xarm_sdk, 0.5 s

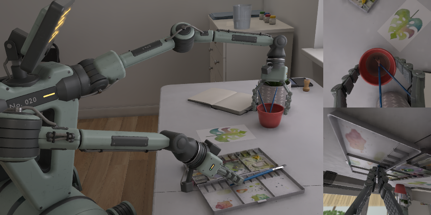R 563 322 28, 24 70 -67, -95 32 1, 4. L 435 719 59, 11 -29 -95, -94 -35 0, 96. Camera 1019 -343 573, -68 62 -38, 69 72 -7
right.set_servo_cartesian([563.0, 322.1, 28.3, 179.5, 47.8, -109.3])
right.set_gripper_position(28)
left.set_servo_cartesian([435.1, 718.5, 59.4, 179.9, -18.0, -69.8])
left.set_gripper_position(700)

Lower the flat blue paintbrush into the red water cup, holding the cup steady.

right.set_servo_cartesian([562.7, 321.1, 34.3, 179.5, 47.8, -109.3])
right.set_gripper_position(2)
left.set_servo_cartesian([435.1, 718.5, 59.2, 180.0, -18.0, -69.8])
left.set_gripper_position(674)
